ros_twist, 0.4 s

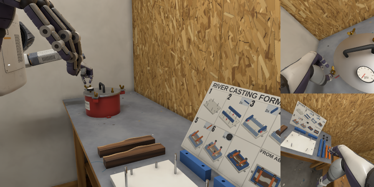R 344 -481 412, 0 0 -100, 100 0 0, 96, tips 15 -12 123, 21 106 124, 4 106 125, -13 107 122, -28 104 102. L 294 634 178, 0 0 -100, -72 -70 0, 12, tips 15 -28 124, 15 -66 125, 7 -43 74, -10 -40 66, -21 -39 60. Camera 457 -822 450, 11 96 -24, 99 -12 -2

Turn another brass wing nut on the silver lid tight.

right_twist: {linear: {x: 0.000, y: 0.000, z: 0.000}, angular: {x: 0.00, y: 0.00, z: 0.00}}
right_gripper: {position: 0.096}
right_thumb: {thumb_x: 0.000, thumb_y: 0.000, thumb_z: 0.000}
right_index: {index_x: 0.000, index_y: 0.000, index_z: 0.000}
right_middle: {middle_x: 0.000, middle_y: 0.000, middle_z: 0.000}
right_ring: {ring_x: 0.000, ring_y: 0.000, ring_z: 0.000}
right_little: {little_x: 0.000, little_y: 0.000, little_z: 0.000}
left_twist: {linear: {x: 0.000, y: 0.000, z: -0.008}, angular: {x: 0.00, y: 0.00, z: 0.00}}
left_gripper: {position: 0.011}
left_thumb: {thumb_x: 0.000, thumb_y: 0.000, thumb_z: 0.000}
left_index: {index_x: 0.000, index_y: 0.000, index_z: 0.000}
left_middle: {middle_x: 0.000, middle_y: 0.000, middle_z: 0.000}
left_ring: {ring_x: 0.000, ring_y: 0.000, ring_z: 0.000}
left_little: {little_x: 0.000, little_y: 0.000, little_z: 0.000}
